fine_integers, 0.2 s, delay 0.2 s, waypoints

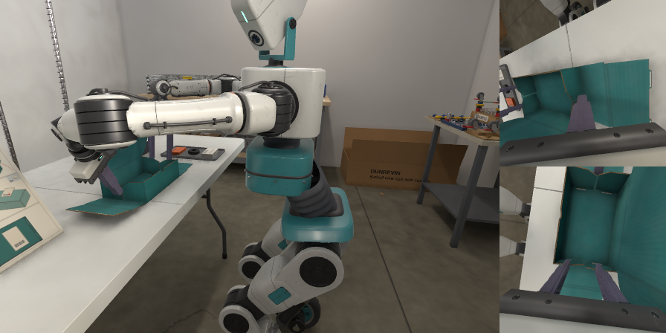R 521 -123 820, 0 18 -98, 100 0 0, 62. L 527 144 789, 0 -50 -86, 0 86 -50, 0. Base. Camera -34 842 1157, 19 -92 -33, -98 -21 2
52063,-12263,82047,-21301,-21231,-1881,6222,52720,14356,78889,-15,30295,-8156,0,0,0,0

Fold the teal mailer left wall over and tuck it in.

52188,-12388,80504,-21379,-21225,-1795,6395,52854,18633,81202,-40,30335,-8234,14,-1,3,-6
